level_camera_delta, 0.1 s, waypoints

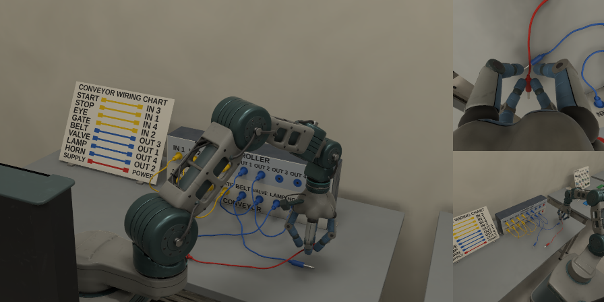R 252 744 1189, -1 100 0, 28 0 96, 25, tips 0 -26 157, 26 0 157, 0 18 159, -19 0 159. Base. Camera 1625, 2 38 92, 100 -5 0

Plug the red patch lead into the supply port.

R505494580501449499485t500500500i500500500m500486493r514500493 B500500500
